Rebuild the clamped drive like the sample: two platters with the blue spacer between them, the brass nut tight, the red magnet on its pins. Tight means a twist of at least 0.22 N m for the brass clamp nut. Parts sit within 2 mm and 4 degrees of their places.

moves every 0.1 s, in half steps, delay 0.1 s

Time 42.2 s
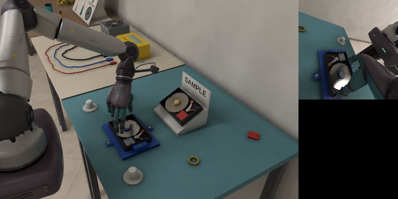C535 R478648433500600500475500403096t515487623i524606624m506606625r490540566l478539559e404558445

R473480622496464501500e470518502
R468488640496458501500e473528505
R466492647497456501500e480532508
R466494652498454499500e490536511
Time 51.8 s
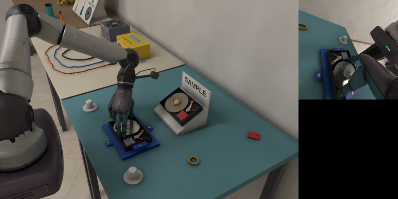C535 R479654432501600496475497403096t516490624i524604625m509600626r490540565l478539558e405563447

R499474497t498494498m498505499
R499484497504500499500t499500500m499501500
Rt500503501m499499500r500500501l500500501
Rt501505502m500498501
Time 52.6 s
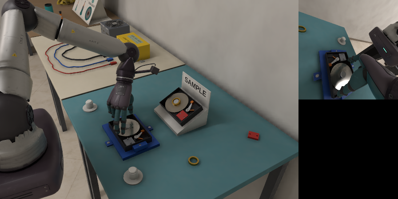C535 R479649432501600500475500403096t515490624i524604625m507604626r490540566l478539559e405559445

Rt500499500i496501500m498470494
Rt500498499i493501499m498447473
Ri493502499m500451456
Rt500499500m504472461
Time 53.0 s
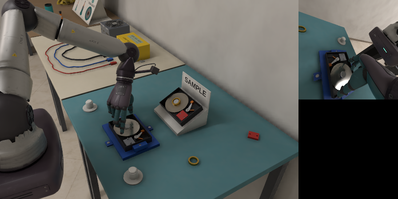C535 R479649432501600500475500403078t515488623i518603625m502560610r490540566l478539559e405559445

Rm503491477
Rm500498490
Rm500499494
R501498496500498500500t500506501i500495502
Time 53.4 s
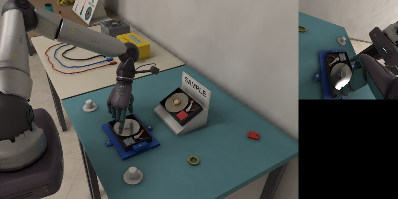C535 R479649432501600500475500403072t515488623i515606624m507544576r490540566l478539559e405559445

R507494492500490500500t500515501i500489502
R517492487500476500500t500515499i500488501e490498498
R534492476500454500500t500512495i500487496e484496496
R548494466500430500500t500510489i500489491
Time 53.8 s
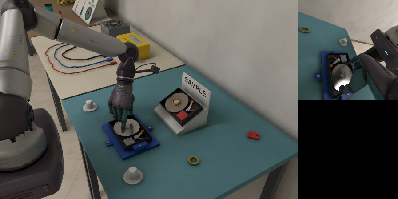C535 R480648432501600500481500402050t515503624i515593625m506543574r490540566l478539559e404558445

R561496456500414500500t501511485i501487483
R568496454500404500500t501508490i501490488
R573498452500400500500t500506497i500495498m500500499
R573498452498396499500t500503496i500498497m500500501
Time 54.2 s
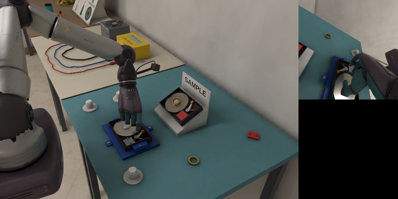C535 R490648426500600501525501403030t516515610i516578610m506543574r490540566l478539559e402556443

R573498450499396497500t500504499i500497498m500500499r500500499
R573498450499396497500t500509497i501490495m500500497r500500497l501500498
R573498450499396497500t500499499i500501499m500500501r500500501l501500500
R573500450499398497500m500500501
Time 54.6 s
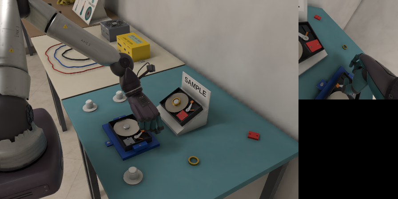C535 R501648418499600500572501430021t516522608i517571608m506544572r490540564l479539558e406546439

R569500451501400498500t500495499m500500502r500500502
R566498454501406498500
R564496457501410498500
R563494461501412496500e660424352
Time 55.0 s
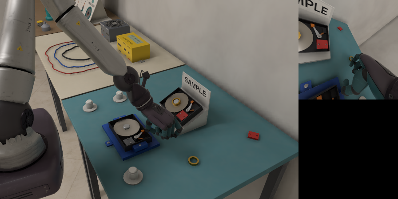C535 R512649411499600499597501476028t516517607i516576608m506543574r490540566l479539559e427530427

R560494462501414496500e644446348
R560494462503416497500e628464353
R558494464503418499500e615480354
R559494462502418501500e604492355
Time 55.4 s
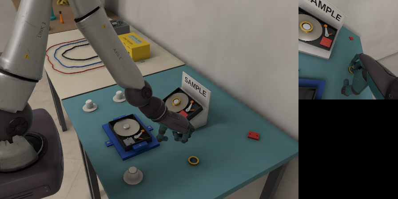C535 R522648406500600499598500521028t516517606i516577608m506543574r490540566l479539559e451520405

R559496460502416501500e593504366
R560500458502418501500e584520398
R556514458502422501500
R543528463499436502500
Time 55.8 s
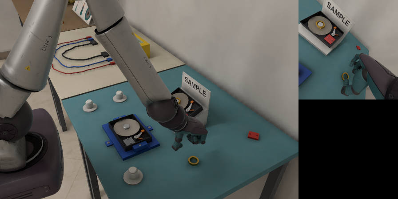C535 R531648400501600500579499561028t516517606i516577608m506543574r490540566l479539559e466520385

R527538474499456502500
R512536483
R503524492
R501512496500496500500
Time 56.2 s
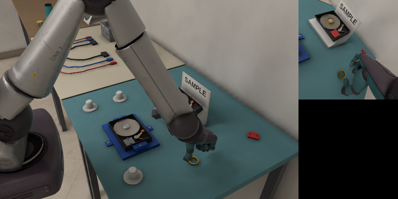C535 R536653397500600500563500578028t516517606i516577608m506543574r490540566l479539559e475526381

hold
hold
R498500499
hold
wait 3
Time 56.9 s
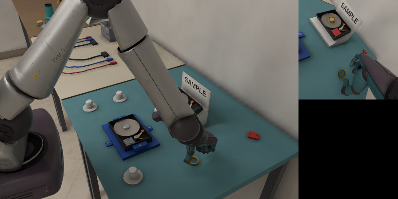C535 R536654396500600500562500579028t516517606i516577608m506543574r490540566l479539559e477527380

hold
R499512502
R498528506
R498544506
R499550504
R499544502
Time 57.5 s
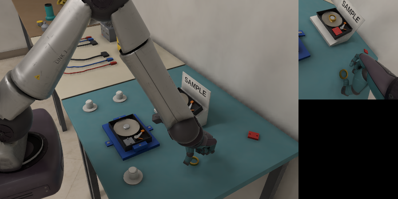C535 R536658397500600500562500579028t516517606i516577608m506543574r490540566l479539559e479529381

R500534500
R498522499
hold
hold
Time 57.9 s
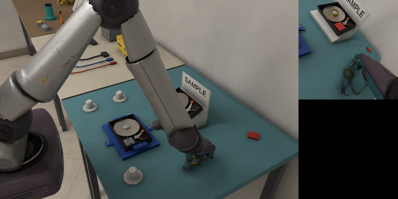C535 R536664398500600500562500579028t516517606i516577608m506543574r490540566l479539559e483533381

hold
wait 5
Rt501505500i501495500
hold
Ri500495500
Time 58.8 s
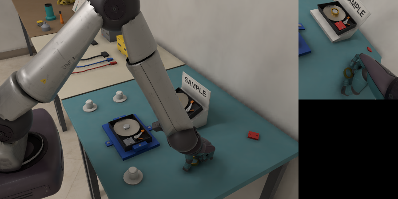C535 R536664398500600500562500579027t516518606i516576608m506543574r490540566l479539559e483534381

Rt500502500i500495500
Ri500495500
Ri501495500
Rt500498500i500499500
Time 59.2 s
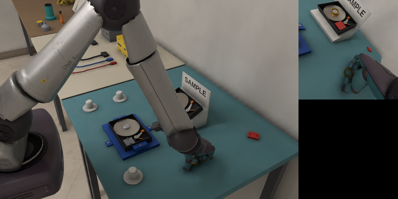C535 R536664398500600500562500579019t517522607i517569608m506543574r490540566l479539559e483534381

Rt500501499i500498499m500500498r500500498l500500498
R498496499t500502499m500500497r500500497
R498488499t501505499i501496499m500500497l500500497
R498470499m500500497r500500497
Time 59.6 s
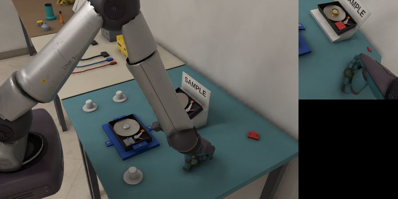C535 R536664397500600500562500579019t517522606i517568608m506543572r490540564l479539558e483534381

R498444499t500504499i501495499m500500497r500500497l501500498
R492424505503488499500m500500497r500500497l501501498
R476414513501468498500m500500497r500500497l500501498
R457426525500440500500m500500497l500500498
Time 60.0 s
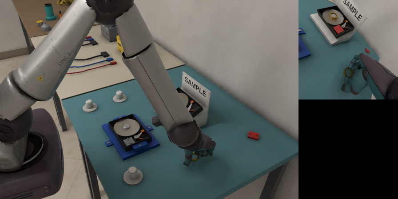C535 R536658398500600500561500579018t517523607i517568608m506544569r490540561l479540555e479529381

R436452536499414502500m500500497r500501498l500500498
R422478546499394502500
R414492550499384502500
R409498550499380502500m500501499r499501499l500501499
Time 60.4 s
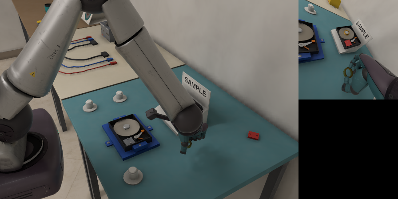C535 R528649403501600500527500596017t517524607i517568608m506544565r491541558l479540553e474525381

R409498552500378500500
R409500552500378500500
R410500555500378500500
R411500553499378502500e495514549
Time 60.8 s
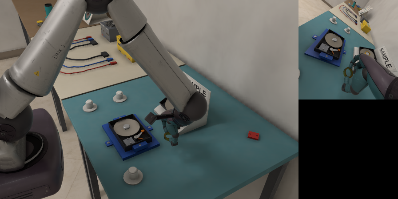C535 R514649411501600500464500593018t517524607i517568608m506544564r490542558l478541552e475526386

R411500553499378502500e489514553
R411500553499378502500e484512556
R411500553499380502500e470512572
R411498553500380500500e447512598
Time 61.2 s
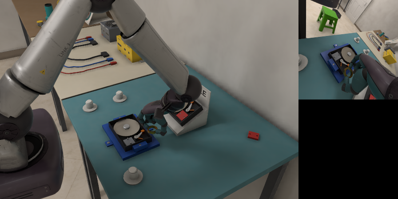C535 R501649419501600500415500553018t517524607i517568608m506545564r490542558l478541552e473528394

R411498553498380499500e420514622
R415502552498384499500e400518630
R421508548498392499500e393524625
R436518536499414502500e404530606
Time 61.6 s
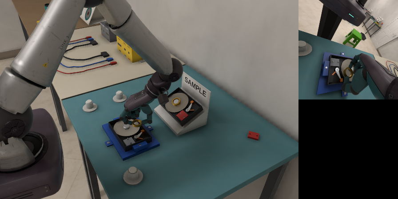C535 R487649428501600501400501491018t517524607i517568608m506545564r490542558l478541552e463530410

R458528523499444502500e429536583
R477530511500470500500e456534556
Re478524532
hold
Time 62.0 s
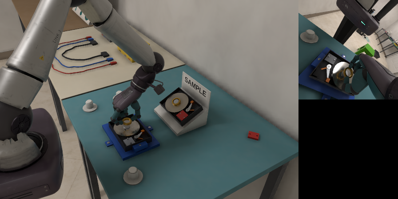C535 R479653433500600500411500455018t517524607i517568608m506545564r490542558l478541552e450535424

hold
R499500497500500500500
hold
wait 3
R501498496
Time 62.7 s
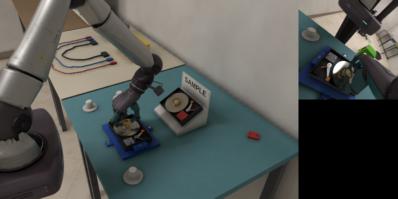C535 R479654433500600500412500453018t517524607i517568608m506545564r490542558l478541552e449536426

hold
hold
R499498497
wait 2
R496506499
R496512499e495512515
R496518499e490518522
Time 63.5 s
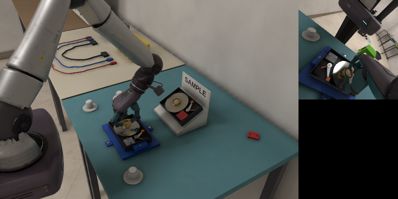C535 R479654433500600500412500453018t517524607i517568608m506545564r490542558l478541552e449536426

R497516497e489520524
R499512497
hold
R499502497
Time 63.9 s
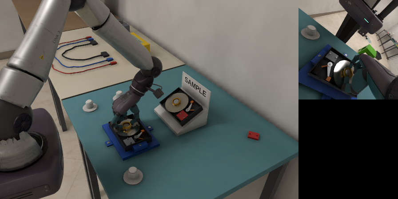C535 R478657433500600500412500453018t517524607i517568608m506545564r490542558l478541552e448538429

hold
hold
R499498497500508500500t501505498i501492497m500500501
R499498497500518500500t501509497i501488495
R499500497500534500500t501510497i502488495m500500499r500501499
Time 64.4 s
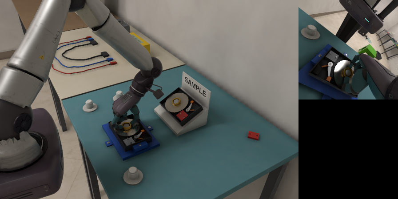C535 R478657433500600500412500453018t517524607i517568608m506545564r490542558l478541552e448539429

R499500497500552500500t501511496i502487494
R499500497502584501500l500501499
R501500498502614501500r500501499
R501500498502638501500
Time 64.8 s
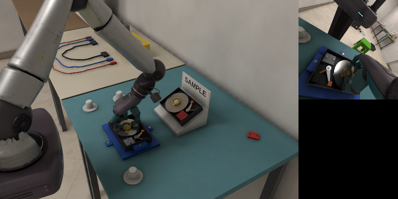C535 R478657433501600500403501476018t517524607i517568608m506545564r490543557l478541552e450538428

R501500498502648501500
R501500496502654501500
R501500496502654501500
R501500496502656501500
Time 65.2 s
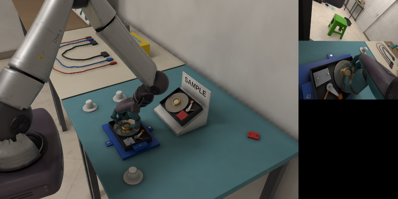C535 R479657433501600500412501548018t517524607i517568608m506545563r490543556l478542551e454534421

R501500496500656500500
R501500496502654501500e462460471
R499500496502650501500
R499500496502644501500e431474503
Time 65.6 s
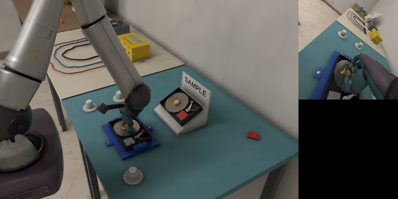C535 R479657433501600500476500597018t518524607i517568608m506545563r490543556l478542551e452527415

R498500493500640500500
R498500493499638502500e393492536
R498500493500636500500
R498500493500636500500
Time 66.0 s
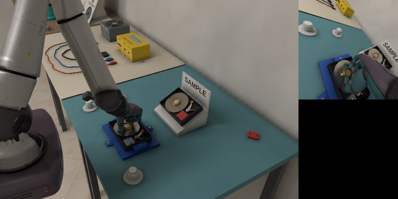C535 R479657433500600500549500587018t518523607i517568608m506545563r490543556l478542551e440523416

R496500492501638498500
R496500492500640500500
R496500494501644498500
R494500498503648499500e260664570
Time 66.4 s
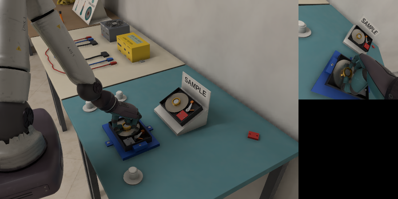C535 R480657432500600498595500533018t520523607i517567608m506545563r490543556l478542551e416527424

R492498504505652498500
R492496510503652497500
R497496509501654496500
R497498508499654497500
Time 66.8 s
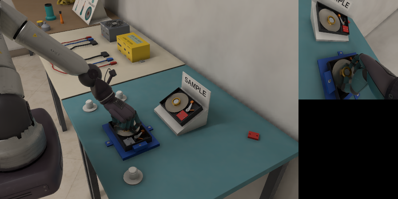C535 R479658431499600500589501455017t517523607i517567608m506545563r490543556l478542551e384551435

R500498506499654497500
R501498504498654499500
R503498503498654499500
R503498503497644501500e623532542
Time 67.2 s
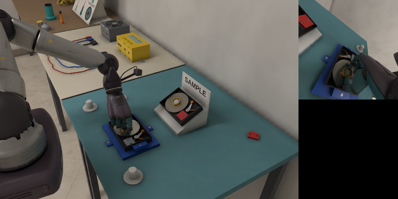C535 R478658432500600501528501404017t514524608i517567608m506545563r490543556l478542551e389567443

R504498501497606501500
hold
hold
hold
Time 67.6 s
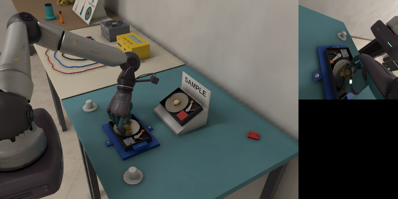C535 R478658433500600500466500406017t515524607i517567608m506545563r490543556l478542551e404571449

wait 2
Rt503508497i502491497
Rt501502499i501497499
Rt500499500i500501500
Rt499496501i499503500
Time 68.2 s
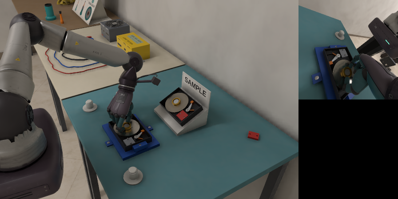C535 R478658433500600500463500407017t515524607i517568608m506545563r490543556l478542551e405571449

Rt499494500i499506499m500500501
Rt500494499i499507499m500499505r500500503l500500503
Rt502498499i500504500m500500506r500498506l501498505
Rt502501499i500501500m500500506r500496505l501497506
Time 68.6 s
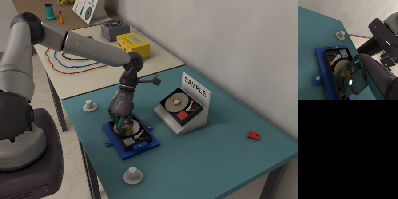C535 R478657432500600500463500407027t514518607i516575607m506544566r490543558l478542552e406571449

R499498497m500500506r500498505l500499503
R499490497r500499503l500500502
R499480497r500501503l500500502
R499468497m500500501r500500502l501499503
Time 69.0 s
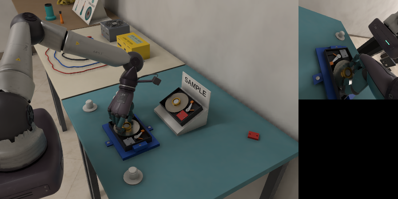C535 R478657432500600500463500407025t516519606i516575608m506544573r490540564l478540557e406571449

R499460497m500500501r500500502
R499460497
R499468497
R499480497
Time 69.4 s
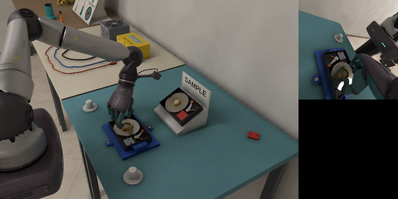C535 R478651432500600500463500407025t516519606i516575608m506544574r490540566l479539560e405567448

hold
hold
hold
hold
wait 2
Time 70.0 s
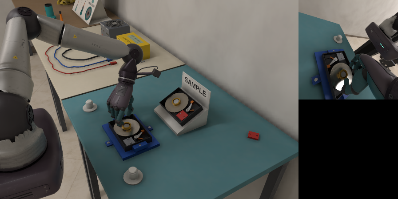C535 R478650432500600500463500407025t516519606i516575608m506544574r490540566l479539560e404566447

hold
Rt500500501i499501502
Rt501495508i498507510
Rt502486516i498519516
Rt500475515i499524513
Rt498474508i501519506
Rt499483501
